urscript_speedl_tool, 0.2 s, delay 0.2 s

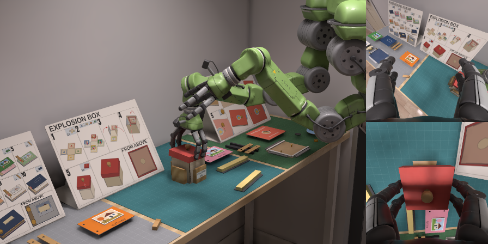R 8 725 1833, -10 100 0, -77 -7 64, 92, tips 18 -54 147, 18 54 148, -18 54 148, -18 -54 148. L 11 481 1607, -81 58 9, 11 0 99, 126, tips 18 74 147, 18 -74 147, -18 -74 147, -18 74 147. Base. Camera 833, 0 32 95, 100 1 0

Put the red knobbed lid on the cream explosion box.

speedl(in_tool([-0.004, 0.001, 0.014, 0.14, -0.16, 0.00]), a=5) # right
rq_move(99) # right
set_thumb([0.000, 0.000, 0.000]) # right
set_index([0.000, 0.000, 0.000]) # right
set_middle([0.000, 0.000, 0.000]) # right
set_ring([0.000, 0.000, 0.000]) # right
speedl(in_tool([0.000, 0.000, 0.000, 0.00, 0.00, 0.00]), a=5) # left
rq_move(0) # left
set_thumb([0.000, 0.000, 0.000]) # left
set_index([0.000, 0.000, 0.000]) # left
set_middle([0.000, 0.000, 0.000]) # left
set_ring([0.000, 0.000, 0.000]) # left
set_base([0.000, 0.000, 0.00])
